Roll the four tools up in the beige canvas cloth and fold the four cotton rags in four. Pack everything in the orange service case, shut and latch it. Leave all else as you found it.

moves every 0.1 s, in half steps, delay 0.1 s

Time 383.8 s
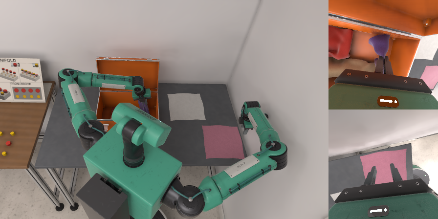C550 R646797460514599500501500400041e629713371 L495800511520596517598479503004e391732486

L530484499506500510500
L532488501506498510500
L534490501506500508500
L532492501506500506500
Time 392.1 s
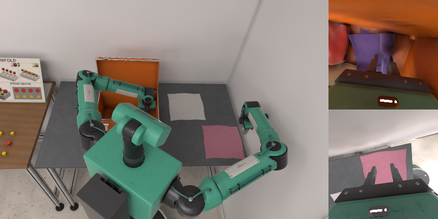C550 R646797460514599500501500400041e629713371 L495826509494599508600506503030e410740493

L496494498
L496492498
L498490498
L498486498500500498500
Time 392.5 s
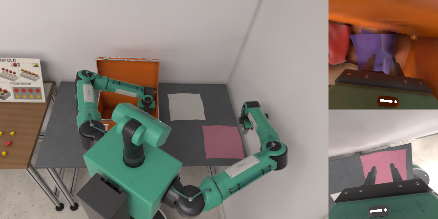C550 R646797460514599500501500400041e629713371 L494825508494599508600506503046e410740493

L498478498500500496500
L498470498500500494500
L498464498500500494500
L494464500500500492495e482482496
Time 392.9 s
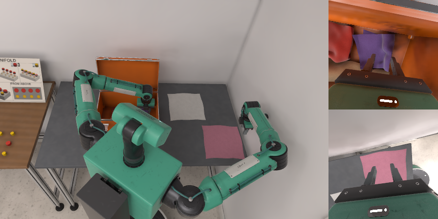C550 R646797460514599500501500400041e629713371 L494820508497600508600503503046e407739493

L492464500500500488500
L488466500498500482490
L486470500497500478500
L482474502497500476492
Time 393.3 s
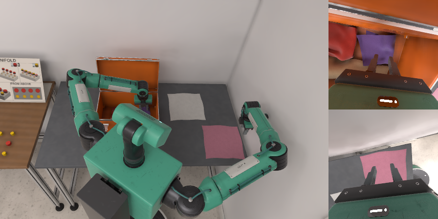C550 R646797460514599500501500400041e629713370 L492813509508599508600492503031e399735490

L484478502499500478500
L488484500498500482497
L492488500498500488500
L496492500498500494500
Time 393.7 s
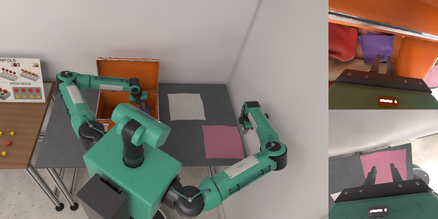C550 R646797460514599500501500400041e629713370 L489809509523597506597477503020e388735484

hold
hold
hold
L500490494
L502476494500500502504
